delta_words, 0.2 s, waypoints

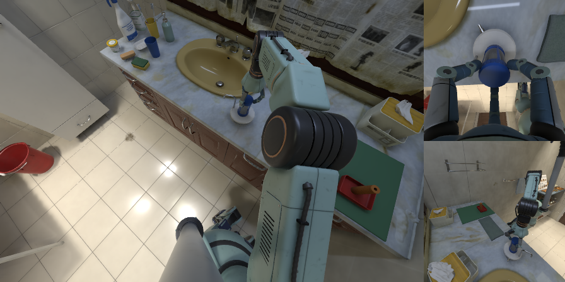R 165 535 431, -1 100 0, 32 0 -95, 53, tips 0 -34 147, 30 17 147, -30 18 147. Camera 671, 0 92 38, 100 0 0

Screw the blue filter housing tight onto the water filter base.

R up 1 near 1 tipaway 0 open 9t500494500i505503500m495503500
